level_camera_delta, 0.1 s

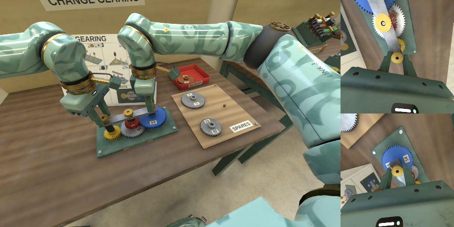R -70 305 310, 0 100 0, 2 0 -100, 30. L -220 307 251, 0 100 0, -20 0 -98, 31. Base. Camera 413, 0 75 66, 100 0 0

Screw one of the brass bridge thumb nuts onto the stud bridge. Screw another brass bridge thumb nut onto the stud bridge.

R499504499499496500513 L500502501500496500513 B500500500
